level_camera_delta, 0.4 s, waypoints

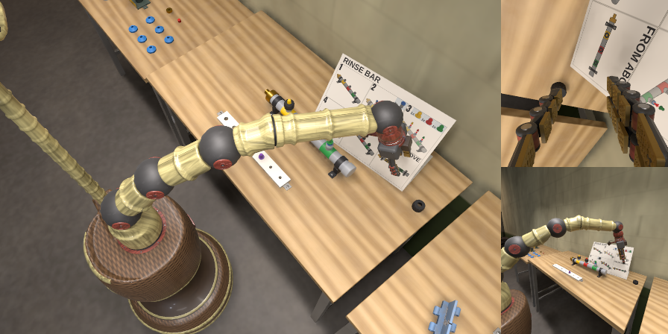R 382 1025 569, 38 92 6, 40 -22 89, 56. Base. Camera 1208, -6 87 49, 100 7 0

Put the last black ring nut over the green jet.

R584609428473454481500 B500500500
